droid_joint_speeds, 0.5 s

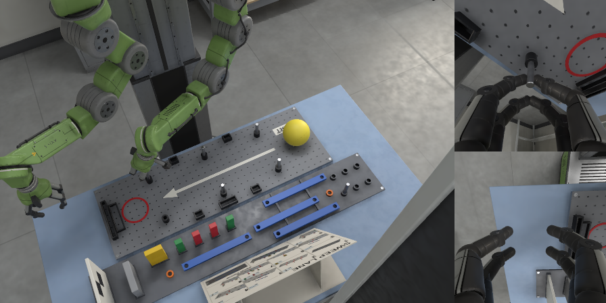R joints 62 -28 79 53 132 131 -20, 259 -533 140, 0 0 -100, 0 100 0, 49, tips 18 -32 147, 18 32 147, -18 32 147, -18 -32 147. L joints -60 -7 44 63 162 114 -20, 226 -227 76, -24 -25 -94, 71 -70 1, 5, tips 18 10 146, 18 -10 146, -18 -5 145, -18 5 145. Torso joints 805. Base. Camera 1010 -188 1325, -49 18 -85, 42 91 -5

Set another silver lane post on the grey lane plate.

[0.00, 0.00, 0.00, 0.00, 0.00, 0.00, 0.00, 0.61, 0.000, 0.000, 0.000, 0.000, 0.000, 0.000, 0.000, 0.000, 0.000, 0.000, 0.000, 0.000, 0.00, 0.00, -0.01, 0.00, 0.01, -0.02, 0.01, 1.00, 0.000, 0.040, 0.025, 0.000, -0.053, 0.039, 0.000, -0.048, 0.038, 0.000, 0.047, 0.036, 0.000, 0.000, 0.000, 0.000]
